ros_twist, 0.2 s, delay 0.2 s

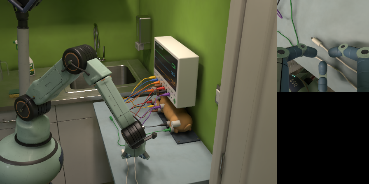R 400 -210 53, 19 57 -80, -26 -76 -60, 26, tips 0 -21 132, 18 10 133, -18 10 133. Camera 130 -1302 887, 23 88 -43, 97 -25 -1

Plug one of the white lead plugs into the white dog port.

twist: {linear: {x: 0.008, y: 0.085, z: -0.036}, angular: {x: 0.00, y: -0.02, z: 0.16}}
gripper: {position: 0.026}
thumb: {thumb_x: 0.000, thumb_y: 0.000, thumb_z: 0.000}
index: {index_x: 0.000, index_y: 0.000, index_z: 0.000}
middle: {middle_x: 0.000, middle_y: 0.000, middle_z: 0.000}
